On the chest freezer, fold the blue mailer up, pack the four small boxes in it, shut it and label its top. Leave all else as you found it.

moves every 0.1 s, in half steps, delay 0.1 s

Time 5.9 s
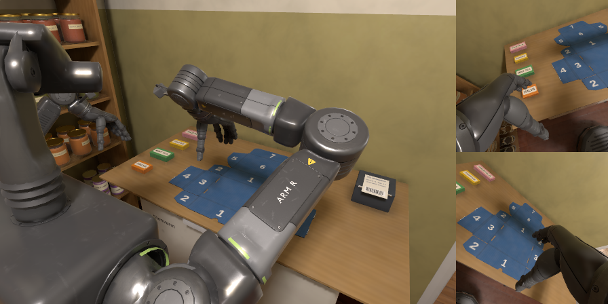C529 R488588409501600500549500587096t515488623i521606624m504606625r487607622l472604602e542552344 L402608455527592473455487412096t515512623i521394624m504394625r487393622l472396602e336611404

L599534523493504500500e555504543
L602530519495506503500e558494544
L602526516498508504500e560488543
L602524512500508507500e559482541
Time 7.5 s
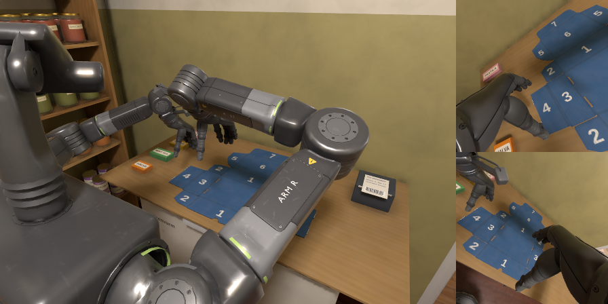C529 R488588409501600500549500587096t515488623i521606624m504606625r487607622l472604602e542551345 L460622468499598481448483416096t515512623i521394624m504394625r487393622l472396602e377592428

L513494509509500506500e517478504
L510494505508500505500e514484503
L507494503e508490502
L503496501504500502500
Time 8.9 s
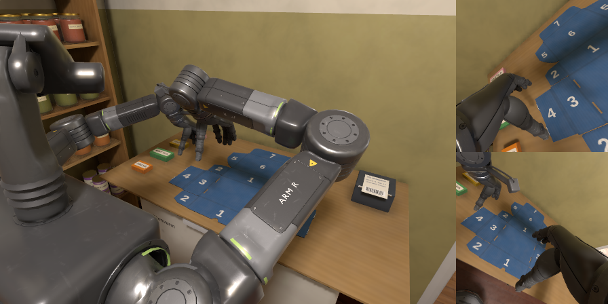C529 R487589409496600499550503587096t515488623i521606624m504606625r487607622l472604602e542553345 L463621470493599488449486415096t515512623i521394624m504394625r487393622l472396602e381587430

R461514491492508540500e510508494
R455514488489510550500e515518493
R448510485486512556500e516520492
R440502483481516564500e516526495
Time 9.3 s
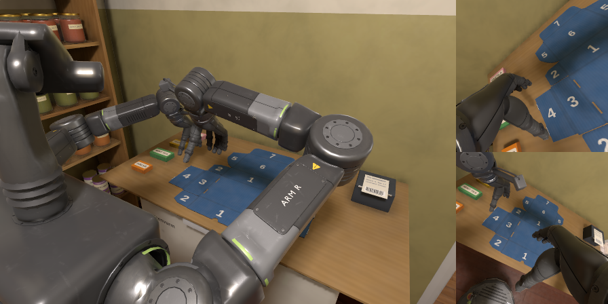C529 R479592408470595494551521583096t515488623i521606624m504606625r487607622l472604602e544555344 L463622470493599488449486415096t515512623i521394624m504394625r487393622l472396602e381587429

R436492484478522570500e518524491
R434480485473528578500e518528491
R436464488468532584500e520528487
R442448494462536590500e520532487
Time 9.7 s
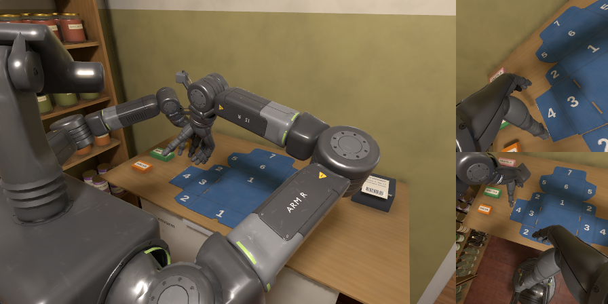C529 R464590405430570489544555571096t515488623i521606624m504606625r487607622l472604602e547559342 L463622470493599488449486415096t515512623i521394624m504394625r487393622l472396602e381587429

R453432504453542595500e522534486
R469416515447546599500e523536483
R489408528440550604500e521540485
R514402545433552608500e523544481
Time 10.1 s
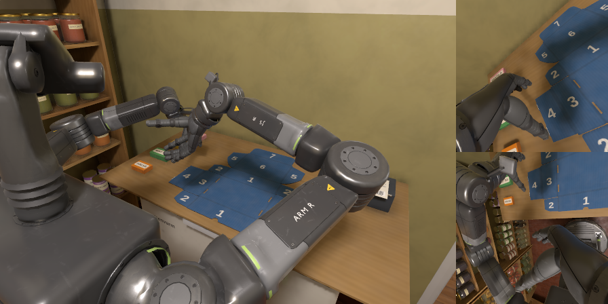C529 R453576406401513501512591540096t515488623i521606624m504606625r487607622l472604602e551565340 L463621470493599488449486415096t515512623i521394624m504394625r487393622l472396602e381587429

R543404561425554610500e522542479
R573412572419554612500e521542477
R600430581416554614500e520540476 L501496497
R626456589412552616500e521544473
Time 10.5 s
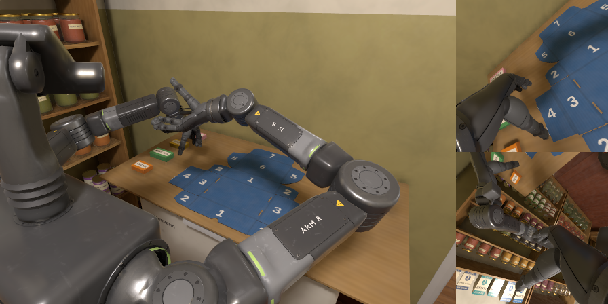C529 R461556419422455544450587501096t515488623i521606624m504606625r487607622l472604602e555573336 L463621470493599488449486415096t515512623i521394624m504394625r487393622l472396602e381587429

R648484589410552620500e520544471
R661518584410550620500e516542473
R669550574411548622500
R667578560413548621500
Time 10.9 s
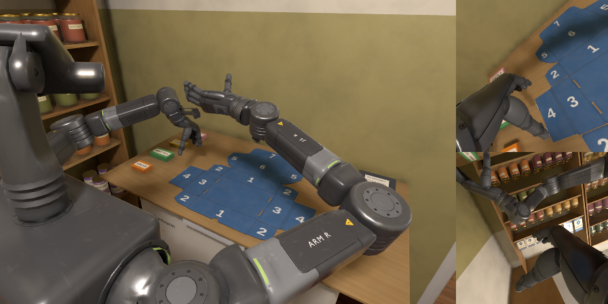C529 R490552438486460591402520494096t515488623i521606624m504606625r487607622l472604602e559580330 L463621470493599488449486415096t515512623i521394624m504394625r487393622l472396602e381587430

R660588544418550617500
R644590526423552614500e509514480
R626594509426554612500
R604602489429552606500
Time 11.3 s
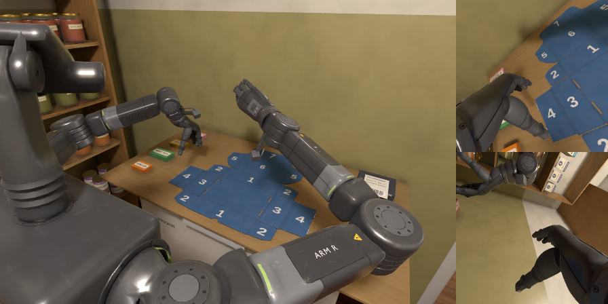C529 R524570448527523593421449535096t515488623i521606624m504606625r487607622l472604602e562584325 L463621470493599488449486415096t515512623i521394624m504394625r487393622l472396602e381587429

R589606473432554602500
R568604458436552594500
R547598447437552589500e504500488
R530590439442548581500e504496488
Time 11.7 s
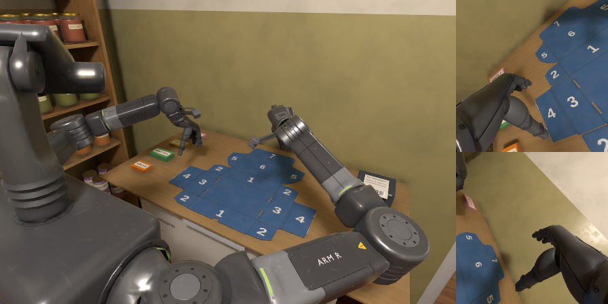C529 R541594443518578560484442580096t515488623i521606624m504606625r487607622l472604602e563587322 L463621470493599488449486415096t515512623i521394624m504394625r487393622l472396602e381587430

R515578434444546573500
R504568431446542564500
R501554433450536552500
R522544441457528525500
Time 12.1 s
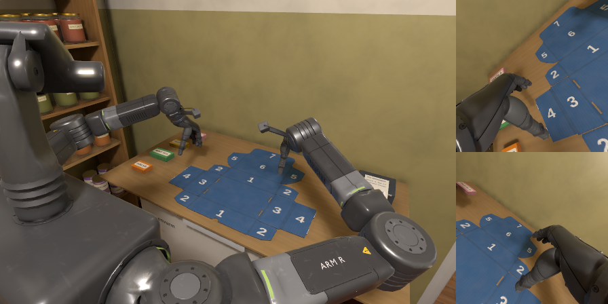C529 R544611430485596525534481592096t515488623i521606624m504606625r487607622l472604602e563587320 L463621470493599488449486415096t515512623i521394624m504394625r487393622l472396602e381587429

R546534453464516494500
R558526461469508477500e498494508
R553518467474504476500e496500509
R546514471477502482500
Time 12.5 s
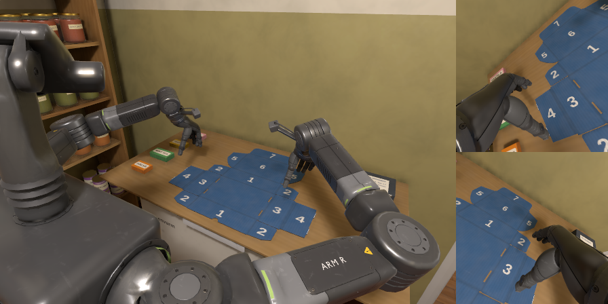C529 R551619419482598502547507588096t515488623i521606624m504606625r487607622l472604602e564586320 L463621470493599488449486415096t515512623i521394624m504394625r487393622l472396602e381587429

R535506476483502487500
R523504481486502490500
R511500488
R504500495
